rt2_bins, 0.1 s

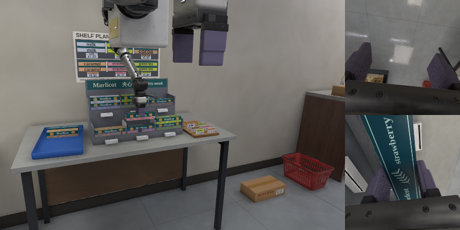R -119 -388 168, 0 0 -100, -4 100 0, 45. L 48 622 524, 0 0 -100, 0 -100 0, 94. Base. Camera 245 996 529, -37 -89 -25, -92 38 3

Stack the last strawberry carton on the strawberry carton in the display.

0 128 128 119 128 128 128 150 128 128 128 128 128 128 0 128 128 128
